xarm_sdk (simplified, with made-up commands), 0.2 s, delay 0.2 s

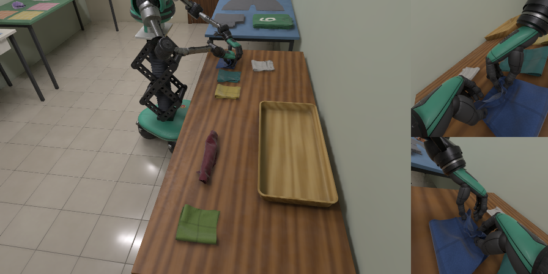R 496 -87 801, 8 29 -95, 83 52 23, 0, tips 16 45 123, 22 57 126, 4 53 125, -13 48 121, -28 50 109. L 523 -17 804, 6 -30 -95, -82 52 -22, 24, tips 15 -27 125, 21 -66 125, 4 -66 125, -13 -67 122, -27 -69 109. Base. Camera 607 -1836 1680, -13 74 -66, 99 14 -3
right.set_servo_cartesian([496.2, -87.1, 800.8, 166.7, -11.7, 124.7])
right.set_gripper_position(0)
right.move_thumb(16.2, 45.3, 122.7)
right.move_index(21.6, 57.2, 126.5)
right.move_middle(4.3, 53.3, 124.8)
right.move_ring(-12.9, 48.4, 121.3)
right.move_little(-28.0, 50.3, 109.0)
left.set_servo_cartesian([523.2, -17.0, 804.2, -167.1, -12.2, -125.3])
left.set_gripper_position(215)
left.move_thumb(14.8, -27.0, 124.6)
left.move_index(20.8, -66.1, 125.2)
left.move_middle(3.8, -66.5, 125.2)
left.move_ring(-12.5, -66.7, 121.6)
left.move_little(-27.4, -68.8, 109.4)
base.move(0.0, 0.0, 0.0)

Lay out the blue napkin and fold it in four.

right.set_servo_cartesian([496.2, -86.9, 800.9, 166.6, -11.7, 124.7])
right.move_thumb(17.3, 61.7, 115.4)
right.move_index(20.0, 41.1, 120.2)
right.move_middle(4.7, 49.0, 122.5)
right.move_ring(-12.9, 48.3, 121.3)
right.move_little(-27.9, 50.7, 109.0)
left.set_servo_cartesian([528.5, -20.7, 805.0, -167.1, -12.1, -125.3])
left.set_gripper_position(329)
left.move_thumb(14.8, -18.2, 124.6)
left.move_index(20.8, -75.4, 125.2)
left.move_middle(3.7, -74.8, 125.3)
left.move_ring(-12.6, -76.2, 121.6)
left.move_little(-27.5, -77.8, 109.4)
base.move(0.1, -0.1, 0.0)
